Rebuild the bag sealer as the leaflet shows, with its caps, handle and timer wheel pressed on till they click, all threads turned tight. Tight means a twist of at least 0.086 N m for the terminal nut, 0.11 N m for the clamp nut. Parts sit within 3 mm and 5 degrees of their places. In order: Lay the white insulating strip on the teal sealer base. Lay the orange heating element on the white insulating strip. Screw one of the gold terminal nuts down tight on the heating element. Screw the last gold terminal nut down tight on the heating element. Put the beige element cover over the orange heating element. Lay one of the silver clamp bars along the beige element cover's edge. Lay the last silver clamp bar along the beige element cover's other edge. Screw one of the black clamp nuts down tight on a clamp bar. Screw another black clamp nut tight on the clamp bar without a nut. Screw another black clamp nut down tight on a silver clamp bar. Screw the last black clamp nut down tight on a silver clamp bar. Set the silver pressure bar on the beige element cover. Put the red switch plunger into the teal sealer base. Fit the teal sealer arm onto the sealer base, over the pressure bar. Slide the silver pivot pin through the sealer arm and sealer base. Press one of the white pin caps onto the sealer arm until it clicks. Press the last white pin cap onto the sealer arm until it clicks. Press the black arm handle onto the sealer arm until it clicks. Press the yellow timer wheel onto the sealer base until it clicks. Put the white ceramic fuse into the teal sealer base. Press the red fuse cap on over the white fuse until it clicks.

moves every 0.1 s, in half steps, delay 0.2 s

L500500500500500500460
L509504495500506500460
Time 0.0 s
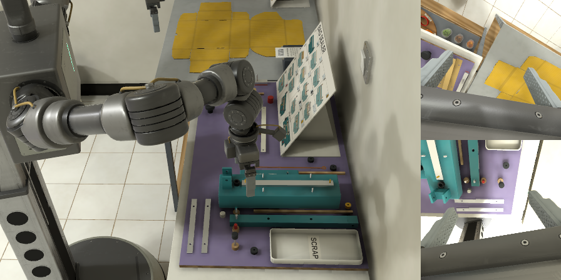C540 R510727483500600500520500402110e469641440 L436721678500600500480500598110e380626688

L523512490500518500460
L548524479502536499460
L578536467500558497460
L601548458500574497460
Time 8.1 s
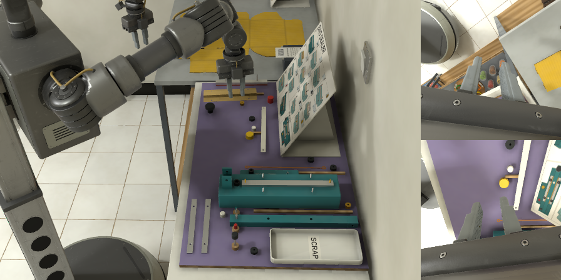C540 R506746601503600495598498520028e490652545 L416746686500600500575500567028e368642690

B500500566
B500500560
R500500497 L502500499 B500500554
B500500547
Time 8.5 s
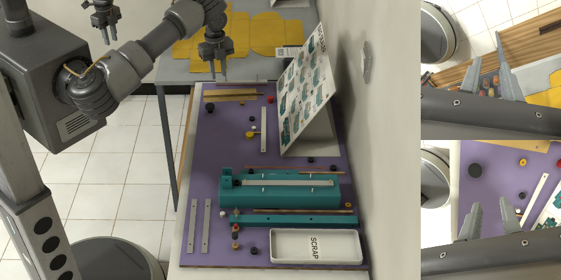C540 R491746629504600496592498540028e487652571 L386746693500600500560500580028e338642688

B500500539
L504498499 B500500533
R502500499 B500500524
R503500497 B500500516
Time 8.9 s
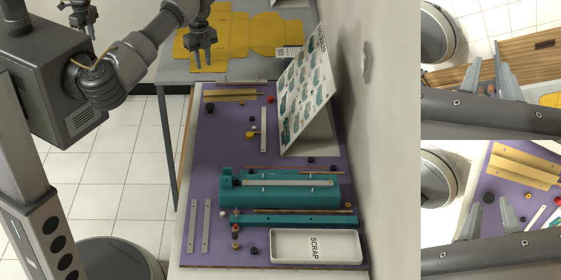C540 R478746645504600497586498551028e482651589 L366746695500600500549500587028e317642683

R505500496500502500500 B500500508
B506500502
B520500500
L504502502 B535500499
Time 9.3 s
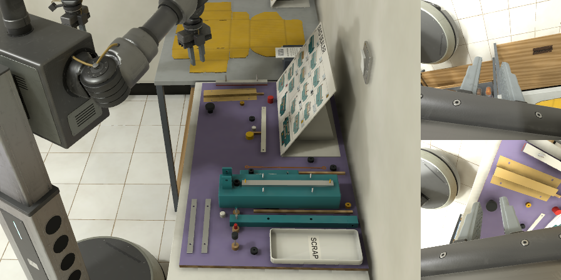C540 R475746649505600497584498554028e479651595 L360746695500600500545499589028e310642680

B545500500
B546500500
B538500500
L495494494500500500500 B523500499
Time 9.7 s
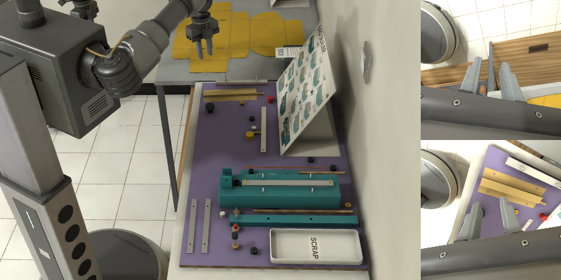C540 R483746662504600497584498554028e486651605 L368747708500600501545499589028e317642691

B508500497
B500500488
B499500475
L499496490 B499500461
